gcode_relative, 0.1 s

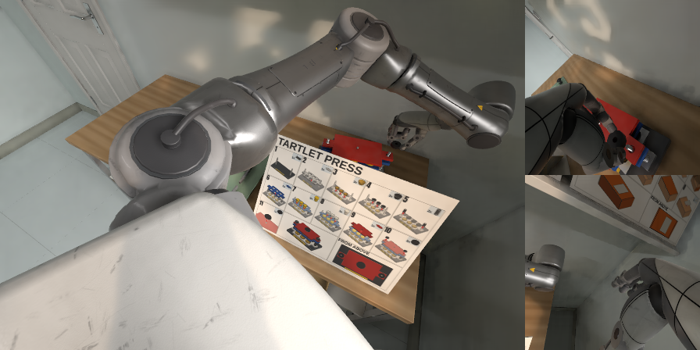R 573 -42 542, 0 0 -100, 100 0 0, 104, tips 9 -10 133, 25 112 135, 7 113 135, -11 113 131. L 723 254 160, 0 0 -100, 20 -98 0, 12, tips 15 -31 134, 17 -70 135, 7 -48 68, -11 -46 60. Base. Head 58 53. Camera 97 63 649, 32 51 -80, 84 -54 0

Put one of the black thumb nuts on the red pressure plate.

T2 G91 G1 X0.3 Y0.2 Z-1.5 A0.0 B0.0 C0.0 S0.0
